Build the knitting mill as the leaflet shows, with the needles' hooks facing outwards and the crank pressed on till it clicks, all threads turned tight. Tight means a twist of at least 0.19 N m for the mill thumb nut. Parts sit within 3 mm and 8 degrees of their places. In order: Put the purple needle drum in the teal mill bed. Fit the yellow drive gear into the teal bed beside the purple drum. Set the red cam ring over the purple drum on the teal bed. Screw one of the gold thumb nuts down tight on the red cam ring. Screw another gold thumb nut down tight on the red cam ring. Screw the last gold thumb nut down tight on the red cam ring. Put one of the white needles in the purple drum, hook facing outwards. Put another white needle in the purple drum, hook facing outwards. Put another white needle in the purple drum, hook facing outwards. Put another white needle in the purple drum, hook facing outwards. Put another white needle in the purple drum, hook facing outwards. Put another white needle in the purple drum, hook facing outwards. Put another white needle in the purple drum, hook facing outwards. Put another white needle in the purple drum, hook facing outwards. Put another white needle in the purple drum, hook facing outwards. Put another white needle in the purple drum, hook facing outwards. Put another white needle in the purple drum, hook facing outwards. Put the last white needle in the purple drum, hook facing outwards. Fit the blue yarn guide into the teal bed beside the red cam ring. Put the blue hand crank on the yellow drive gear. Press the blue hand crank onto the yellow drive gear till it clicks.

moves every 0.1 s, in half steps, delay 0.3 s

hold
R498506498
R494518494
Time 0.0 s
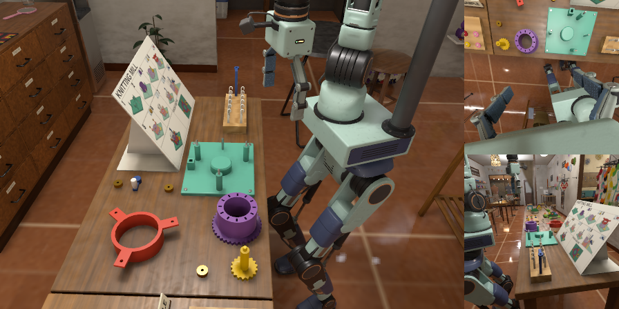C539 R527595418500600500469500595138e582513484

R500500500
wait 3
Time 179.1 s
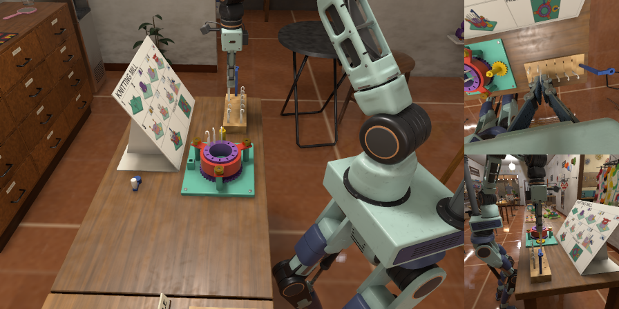C539 R497632511500600500490500599002e544534443

R499486374498438498500
R499486382498440500500
R498488396498448500500
R499496416498458498500
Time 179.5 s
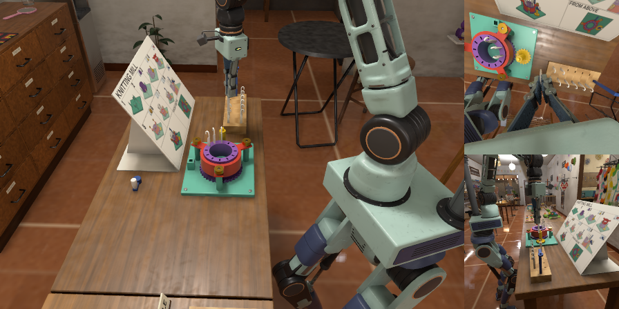C539 R497628487500600501451499587002e552523429

R498518438498468498500
R499538454498478500500
R498540474498488500500
R499532490
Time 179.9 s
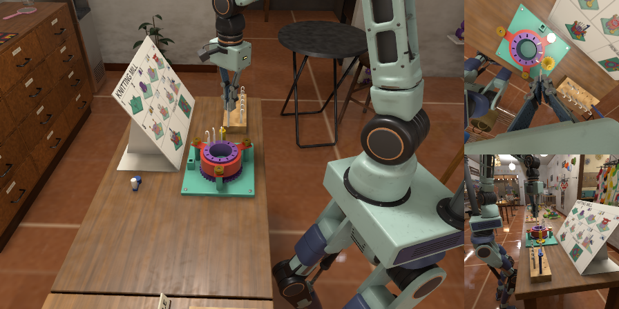C539 R497626464500600501421499561002e560517417

R500524500
R500516502
R500508500
hold
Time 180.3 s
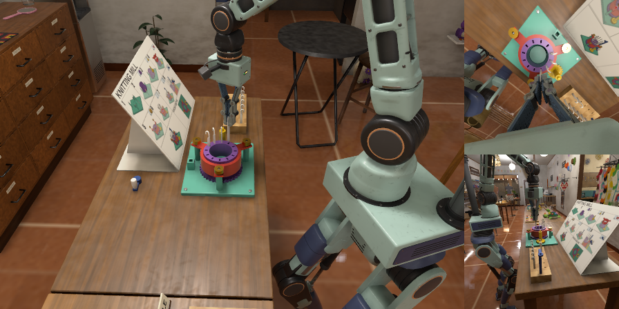C539 R497634458501600500415500552002e559518417

hold
hold
hold
R500506500
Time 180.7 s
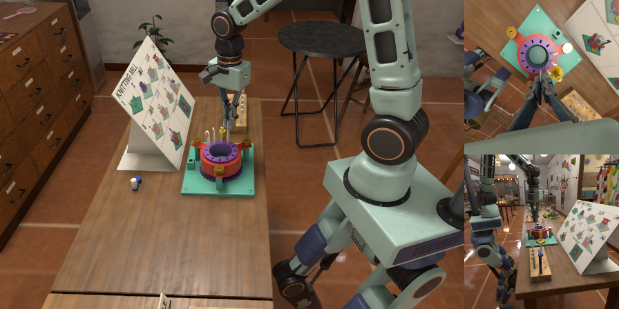C539 R497636458500600500415500553002e558518418

R500516500
R500528500
R500534500
R500528500
R502518500
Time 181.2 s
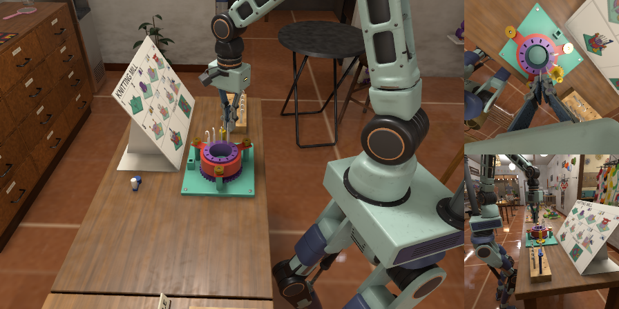C539 R497638458500600500415500553002e557518418

R502508500
R500504500500500500510
R500502500500500500503
hold
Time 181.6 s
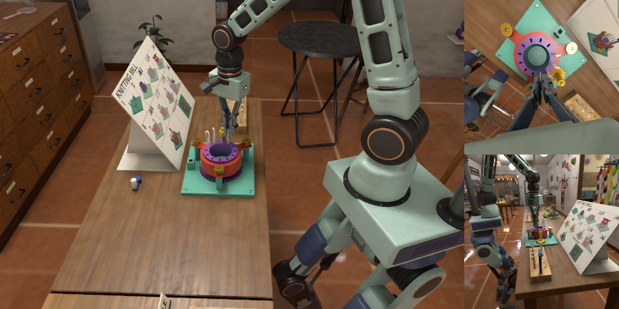C539 R497644458500600500415500553002e555520420

hold
hold
hold
hold
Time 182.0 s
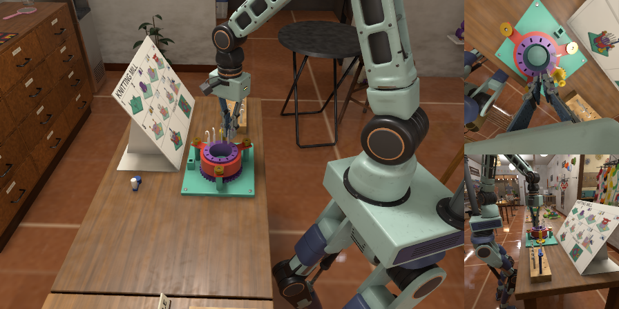C539 R497644458500600500415500553008e554520421

hold
hold
hold
R500498500
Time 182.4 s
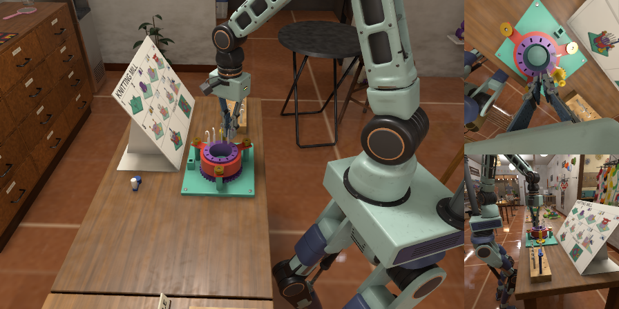C539 R497644458500600500415500553008e554520421

R500488500
R500474500
R500452500
R498436504500502500500
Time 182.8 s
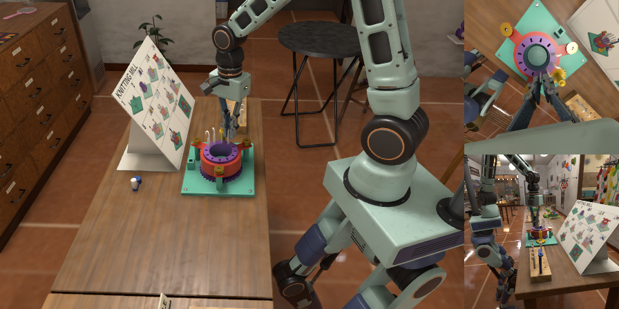C539 R497644458500600500415500553008e554520421

R499436520500510500500
R500454538500520500506
R499480556500532500500
R500504570500540498500
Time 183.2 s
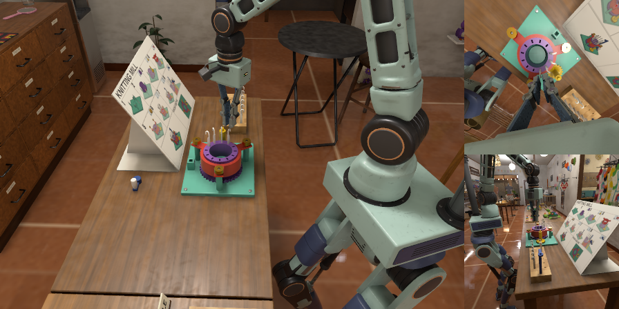C539 R497633459500600500416500554008e559518417

R501522588500550500500
R502530604500560500500
R503532616500566500500
R501532616502566500500
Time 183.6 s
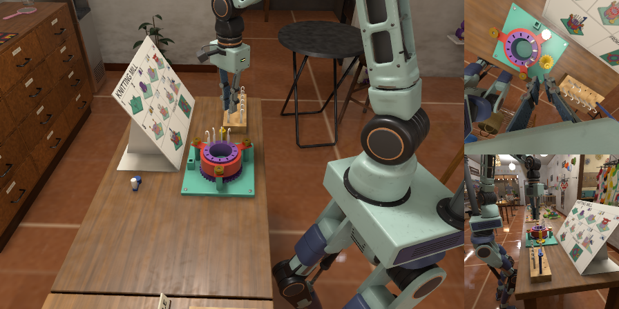C539 R497629471501600500432500573014e557519420

R500530604502560500500
R499528590502550500500
R500534568502538502500
R501544550502530502500
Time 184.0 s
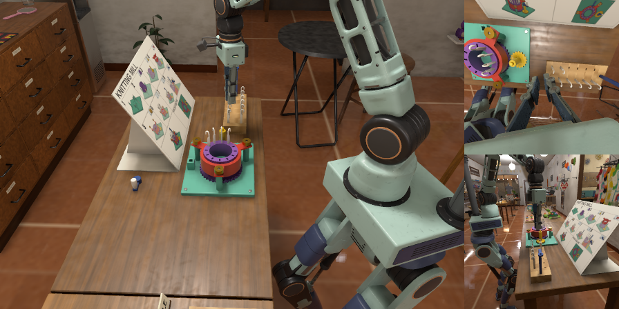C539 R497636496501600499474501597014e547527434

R502558528502516500500
R499566512502506500500
R500554500
R500532498502500502486
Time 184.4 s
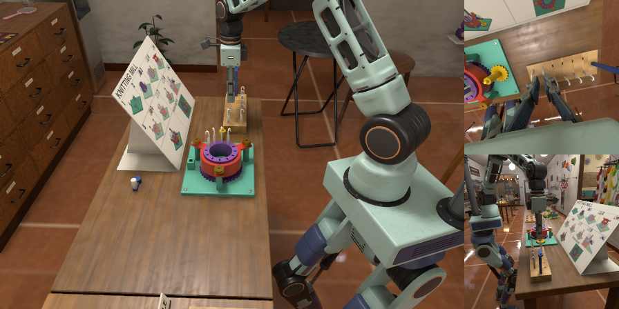C539 R497644509501600499501501600014e541537444

R500514500
R500506500
hold
hold
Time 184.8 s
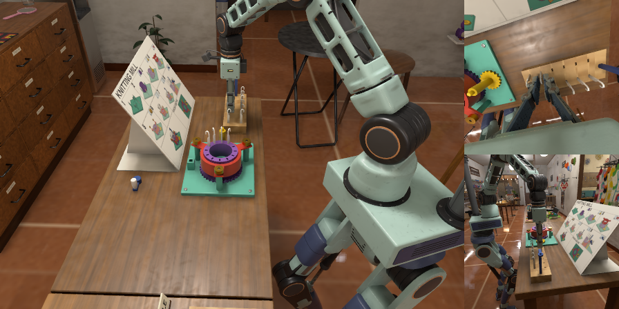C539 R497654510500600500502500600007e539541447

hold
hold
hold
R500488500
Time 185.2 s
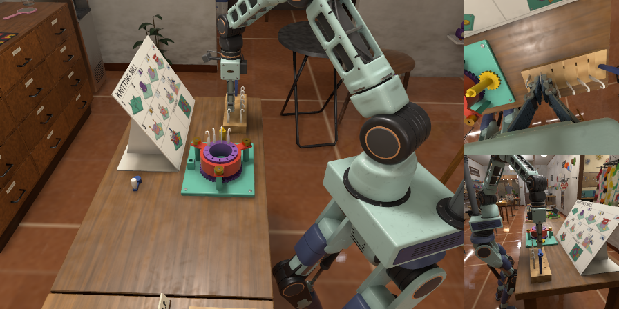C539 R497655510500600500502500600002e539541447

R500470500
R500440500
R502422498
R505414490500496500500
R513426477498494498500
R525448454498488498500
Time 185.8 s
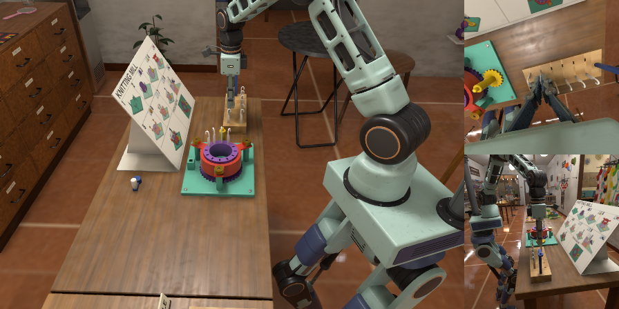C539 R497648510500600500502500600002e540538445

R536468432500482500500
R540478401500474500500
R535480380498468500500
R520480369498466498500
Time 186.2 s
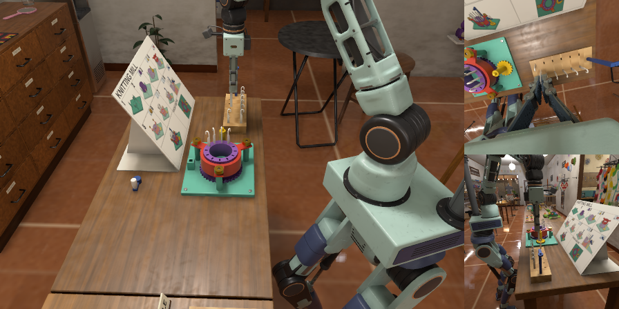C539 R500633505500600500497500600002e546530438

R502482368498466498500
R485484379498468498500
R474490393498472498500
R473510419498480498500
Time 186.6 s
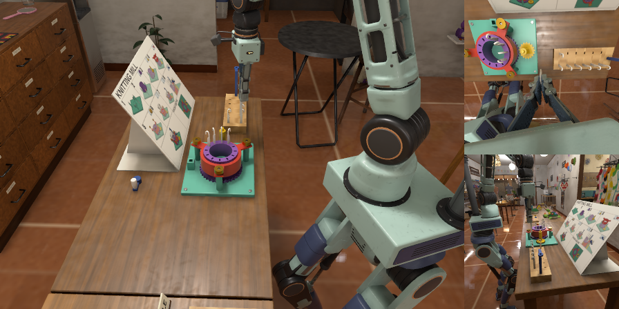C539 R507628481499600501475499597002e559519421

R474532441498486500500
R482540467498492502500
R493536486498496500500
R498526496
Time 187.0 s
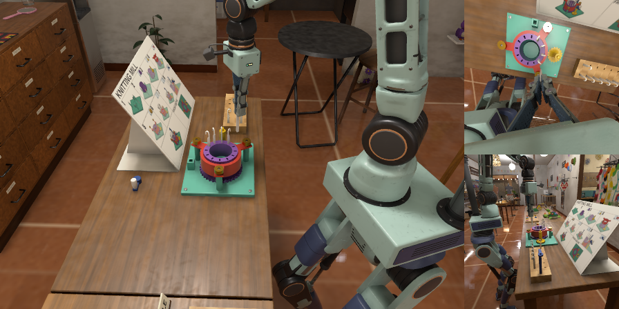C539 R504627458501600501456499590002e564515411

R500518500
R500510500
hold
hold
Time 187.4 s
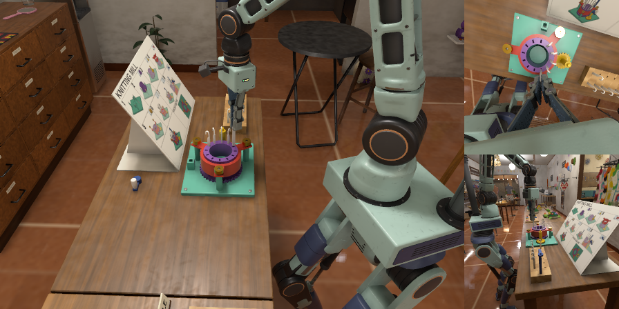C539 R501634453501600500452501588002e561516413

hold
hold
R500506502
R500514500
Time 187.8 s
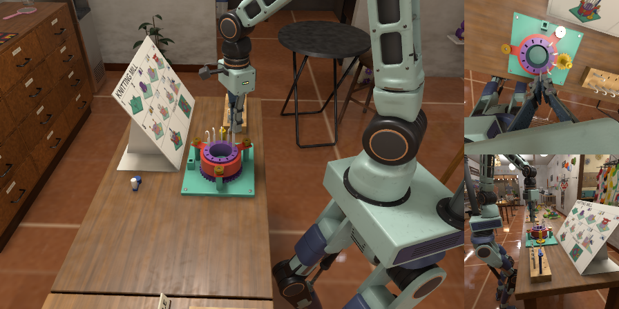C539 R501636453500600500452500588002e561516413

R500528500
R500534500
R500530500
R500520500
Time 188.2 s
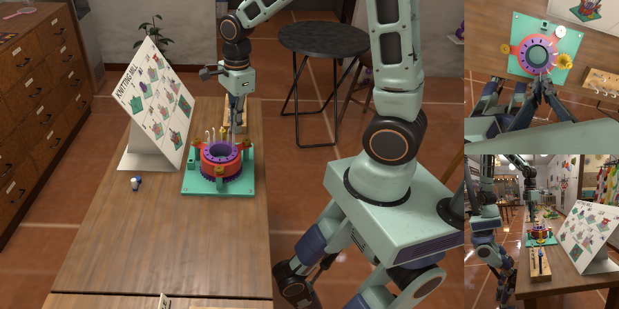C539 R501637453501600500452501588002e560517413

R500510500
R500502500500500502510
R500500500500500500503
hold
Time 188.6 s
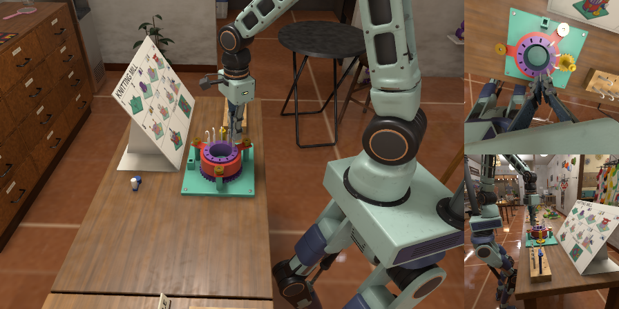C539 R501643453501600500452501588002e557518415

hold
hold
hold
hold
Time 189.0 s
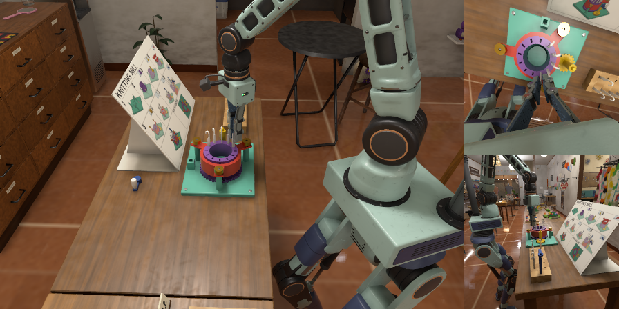C539 R501644453500600500452500588008e557518415

R500488500
R500472500
R498450502
R498434508500502500500
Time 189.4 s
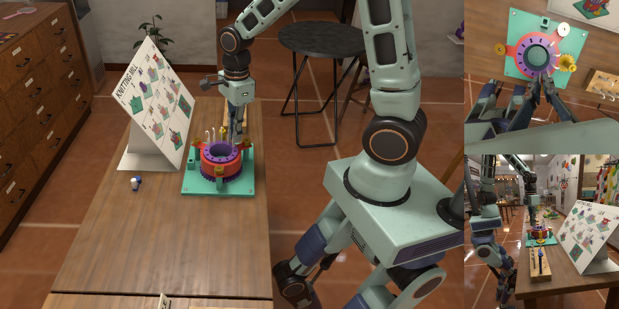C539 R501643453501600500452500588008e557518415

R498440528500508500500
R497458550500516500506
R494488572500522500500
R493514587500526500500e467520548
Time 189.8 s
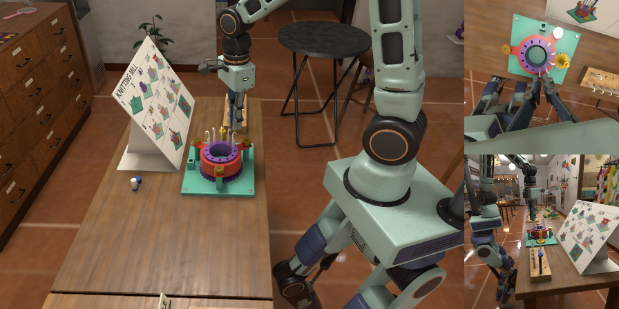C539 R501632455500600500454500589008e561516412

R492532603500532500500
R491538617500536500500
R489540619502536500500
R491538611502532500500
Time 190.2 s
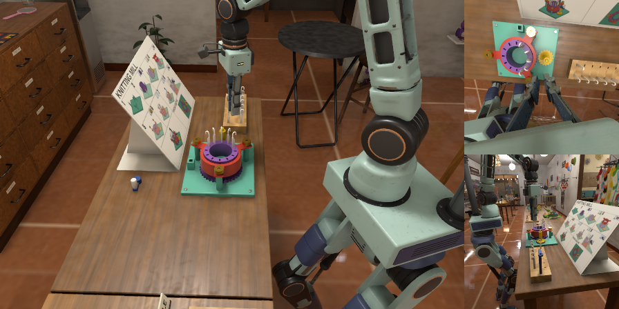C539 R500631471500600500469500595014e558518418

R493540591502528502500
R496546566502520502500
R496558538504512500500
R497566514
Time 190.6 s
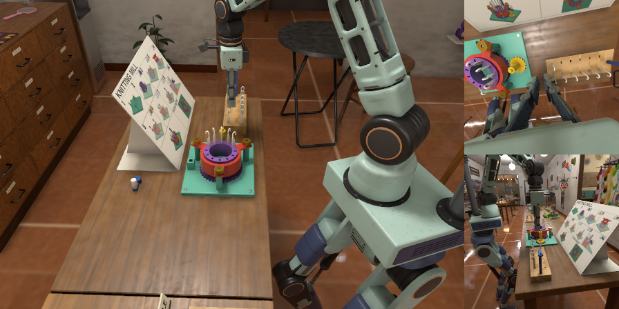C539 R497639495501600499495501600014e547528433

R498556502
R500536500500500502486
R500518500
hold
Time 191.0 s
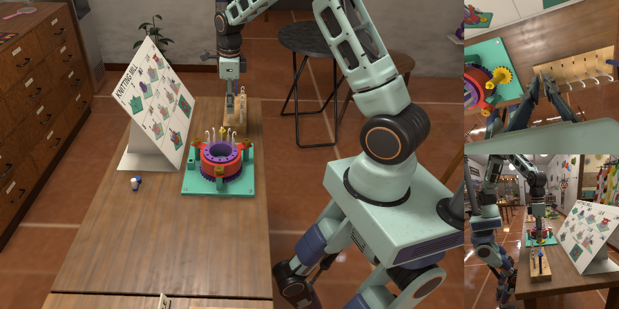C539 R497651502501600500502500600014e541536442

R500500498
hold
hold
hold
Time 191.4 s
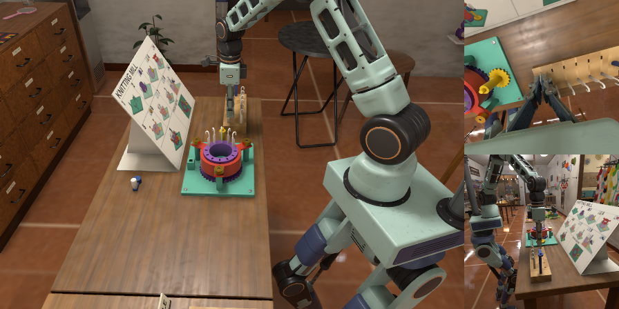C539 R497655502500600500502500600003e540537443

hold
R500488500
R500474500
R500450500
R500434494
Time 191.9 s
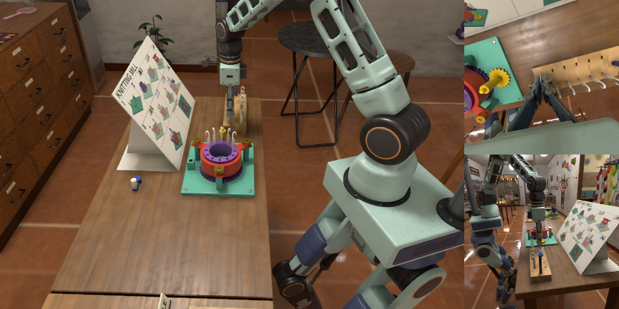C539 R497655502500600500502500600002e540537443

R503436476
R505444454
R508448425
R508448405
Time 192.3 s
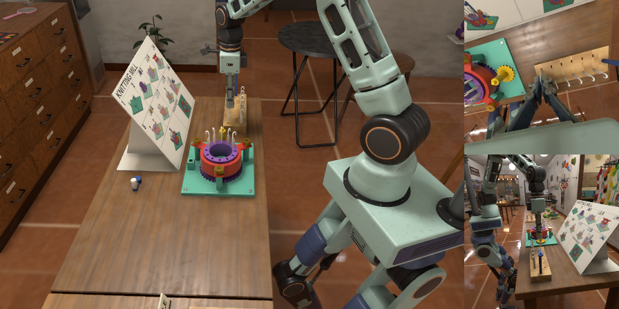C539 R497643501500600500502500600002e543533440

R510446391
R511444387
R512446391
R510452401498502498500
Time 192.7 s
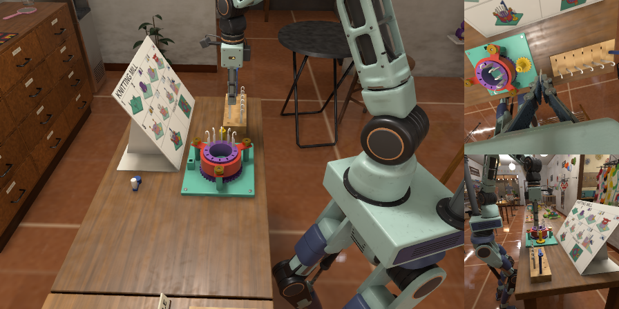C539 R499632484500600501502499600002e550524428

R507464411
R507478419
R506506432
R505534444498500500500
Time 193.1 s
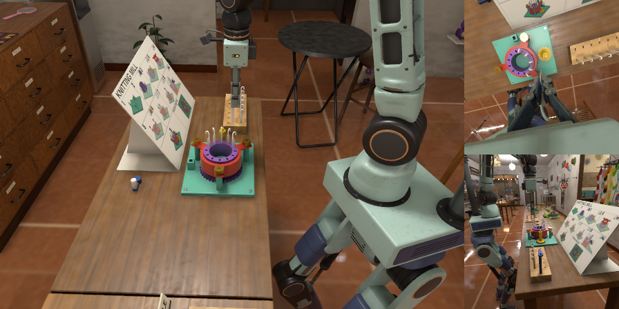C539 R501621462500600501503499600002e562516413

R502556466
R501564486
R500552498
R502536500
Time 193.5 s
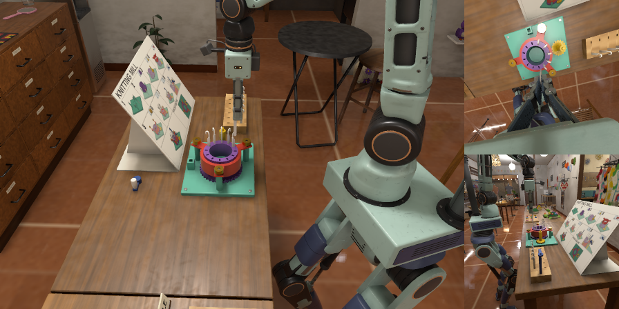C539 R503624448500600501503499600002e568514407

R502522500
R500516500
hold
R500502500
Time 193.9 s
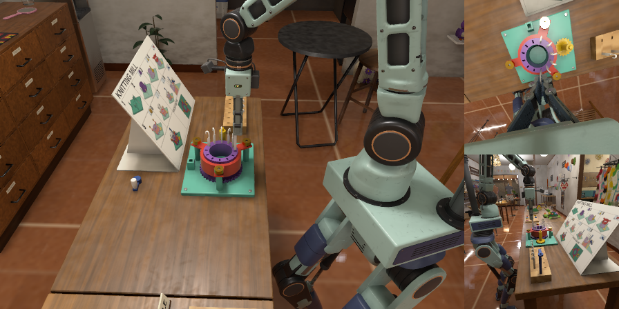C539 R503635447500600500503500600002e564515409

R500500500
hold
hold
hold
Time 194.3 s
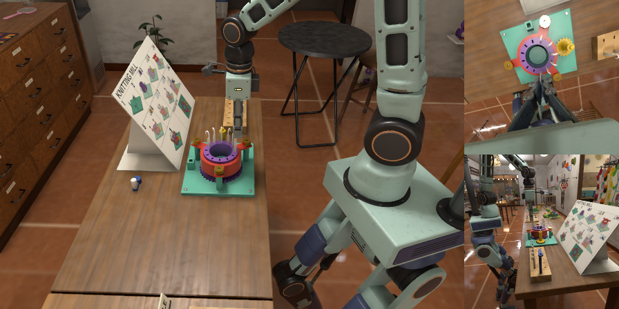C539 R503636447500600500503500600002e563515409

hold
hold
R500506500
R500516500
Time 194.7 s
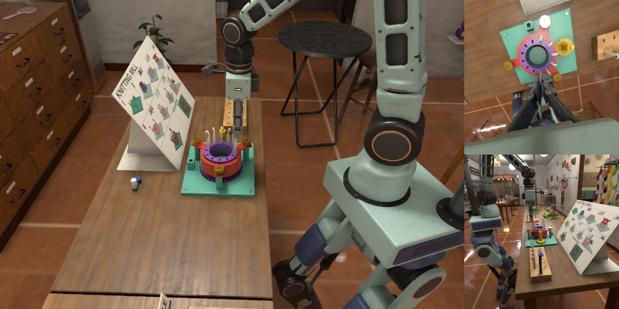C539 R503636447500600500503500600002e563515409

R500528500
R500534500
R500530500
R500520500
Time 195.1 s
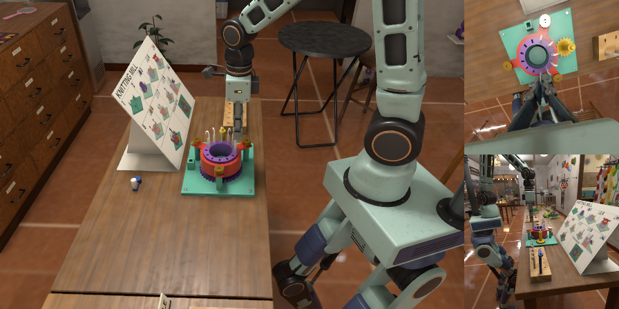C539 R503638447500600500503500600002e562515410

hold
R500502500500500500510
R500502500500500500503
hold
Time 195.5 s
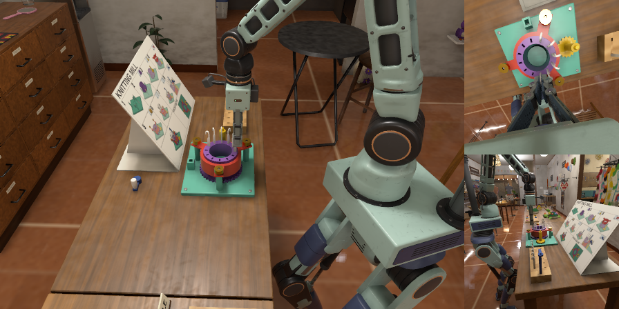C539 R503644447500600500503500600002e558517412

hold
hold
hold
hold
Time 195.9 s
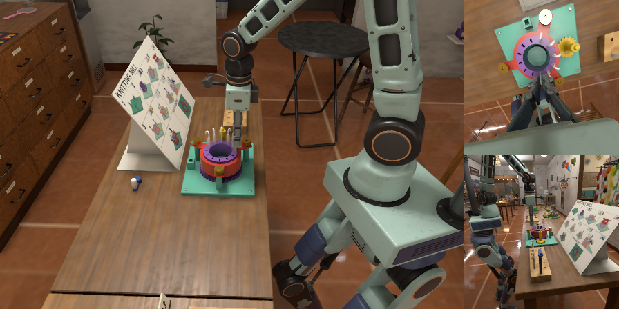C539 R503644447500600500503500600008e558517412

hold
hold
hold
hold
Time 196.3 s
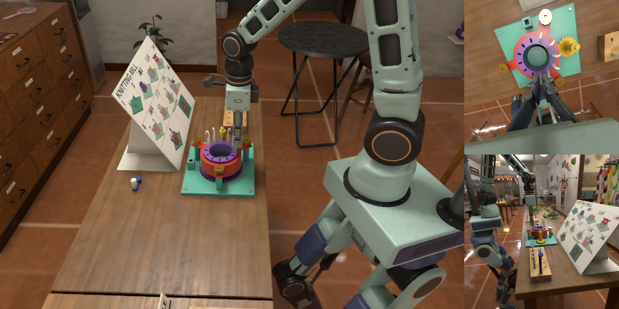C539 R503644447500600500503500600008e558517412

R500486500
R500470500
R500448502
R500434508
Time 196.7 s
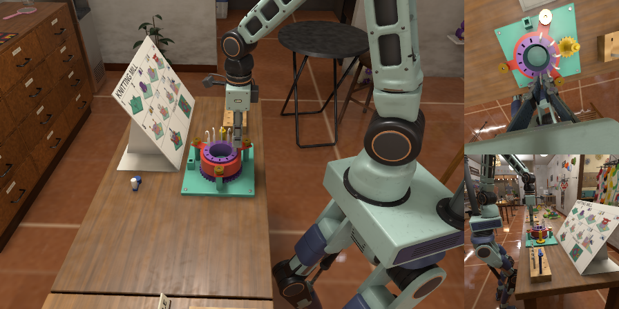C539 R503644447500600500503500600008e558517412

R504440532
R505458558500500500506
R509490582
R510516598
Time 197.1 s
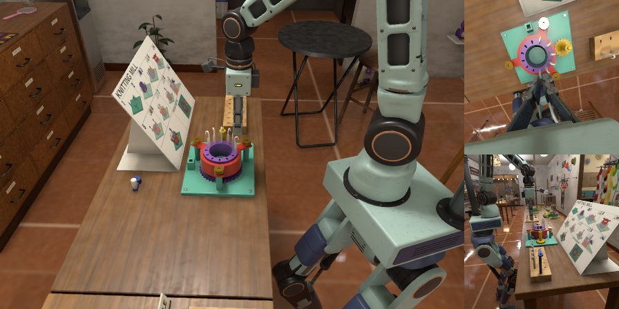C539 R503632448500600500503500600008e564515409

R511532614
R513536625e456530573
R514536627502498500500
R513534619
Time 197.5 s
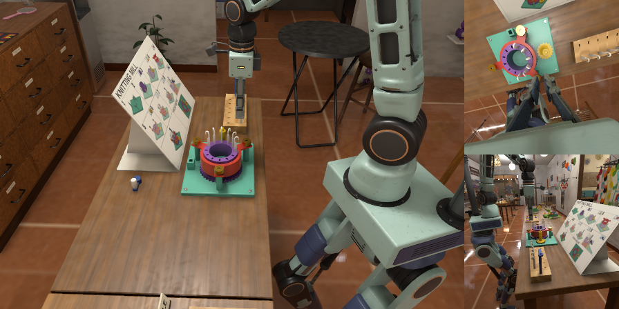C539 R505631467500600500503500600014e561516414

R510538600
R509544578
R505558544
R501568518
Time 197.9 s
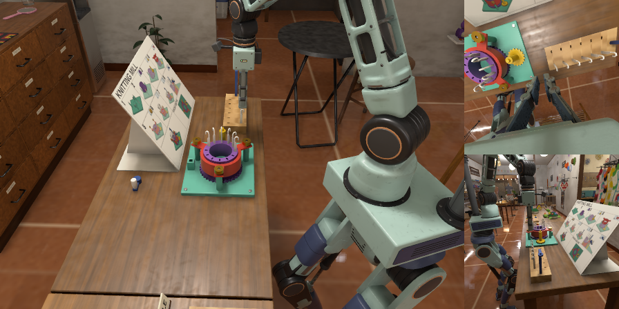C539 R507638493501600499502501600014e552524430

R498558504
R500538500502500500486
R502518498
R500506498
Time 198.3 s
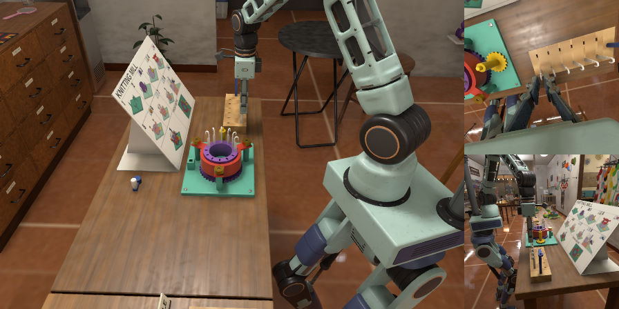C539 R508651502500600500502500600014e546531440

hold
hold
hold
hold
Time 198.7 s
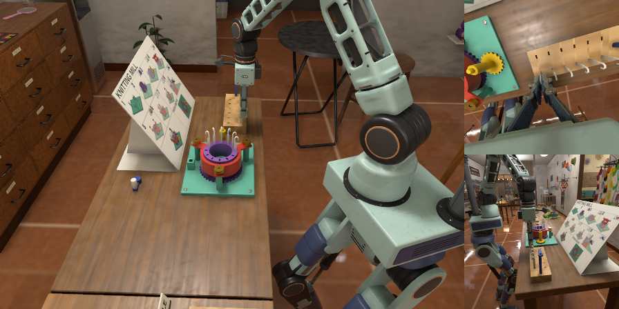C539 R508655502500600500502500600003e545533442

hold
R500488500
R500470500
R500446498
R500432492500502500500
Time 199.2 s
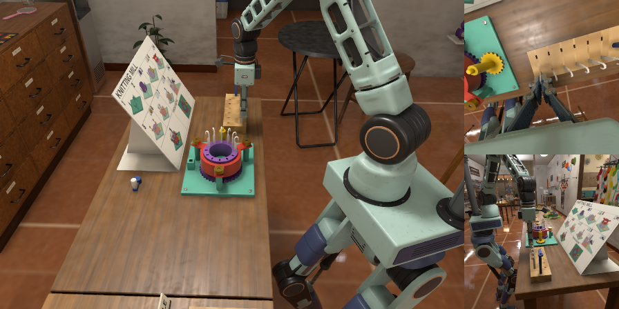C539 R508655502500600500502500600002e545533442

R496434472500508500500
R493444448500514500500
R489450419498520500500
R486450397498524500500
